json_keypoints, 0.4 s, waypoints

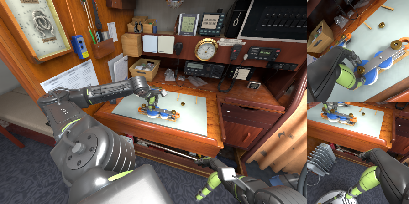R 281 141 64, -42 30 -86, 73 67 -12, 96, tips 15 -12 123, 21 106 124, 4 106 125, -13 107 122, -28 104 102. L 331 536 72, 1 0 -100, -79 -61 -1, 36, tips 15 -21 124, 24 -72 125, 6 -72 125, -10 -41 63, -22 -40 58. Base. Head 59 38. Camera 64 78 527, 40 67 -62, 86 -51 0
{"right": {"points": [331.4, 104.9, 166.4, 238.8, 102.1, 70.6, 323.6, 180.0, 56.5], "thumb": [15.0, -12.0, 123.1], "index": [21.1, 105.7, 124.2], "middle": [4.0, 106.3, 125.3], "ring": [-12.5, 106.7, 121.6], "little": [-28.1, 104.4, 102.2]}, "left": {"points": [330.2, 535.5, 191.7, 309.2, 519.1, 71.4, 353.2, 553.0, 72.0], "thumb": [15.1, -21.4, 124.0], "index": [23.5, -72.0, 125.1], "middle": [6.5, -71.9, 124.5], "ring": [-10.3, -40.9, 62.7], "little": [-22.0, -39.6, 57.9]}, "base": [0.0, 0.0, 0.000], "head": [1.037, 0.672]}

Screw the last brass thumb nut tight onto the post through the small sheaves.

{"right": {"points": [331.4, 105.0, 166.4, 238.7, 102.2, 70.7, 323.5, 180.0, 56.5]}, "left": {"points": [330.3, 535.0, 210.6, 309.4, 518.7, 90.4, 353.3, 552.4, 90.9], "thumb": [14.9, -21.7, 124.0], "index": [23.5, -71.9, 125.1], "middle": [5.9, -72.2, 125.5], "ring": [-10.3, -41.0, 65.2], "little": [-21.0, -39.6, 58.9]}, "base": [0.0, -0.1, 0.000]}
